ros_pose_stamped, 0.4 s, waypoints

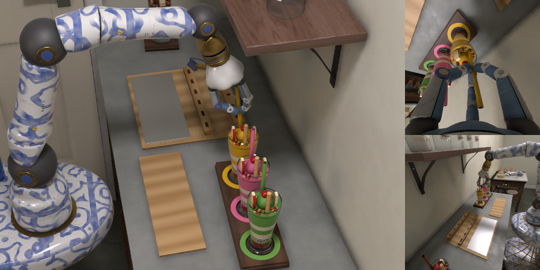R 546 -2 1070, 34 -5 -94, 92 22 32, 4, tips 0 -10 146, 10 6 146, -7 4 146. Base. Camera 207 -1151 2053, 16 73 -67, 98 -21 0
pose: {position: {x: 0.5462, y: -0.0023, z: 1.0698}, orientation: {x: 0.620, y: 0.765, z: 0.087, w: 0.149}}
gripper: {position: 0.0038}
thumb: {thumb_x: 0.0000, thumb_y: -0.0101, thumb_z: 0.1459}
index: {index_x: 0.0099, index_y: 0.0056, index_z: 0.1457}
middle: {middle_x: -0.0072, middle_y: 0.0040, middle_z: 0.1459}
base: {forward: 0.0000, left: 0.0000, turn_left: 0.000}

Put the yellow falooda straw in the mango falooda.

pose: {position: {x: 0.5462, y: -0.0023, z: 1.0638}, orientation: {x: 0.620, y: 0.765, z: 0.088, w: 0.149}}
gripper: {position: 0.0000}
thumb: {thumb_x: 0.0000, thumb_y: -0.0069, thumb_z: 0.1446}
index: {index_x: 0.0031, index_y: 0.0018, index_z: 0.1420}
middle: {middle_x: -0.0023, middle_y: 0.0020, middle_z: 0.1434}
base: {forward: 0.0001, left: 0.0002, turn_left: 0.000}
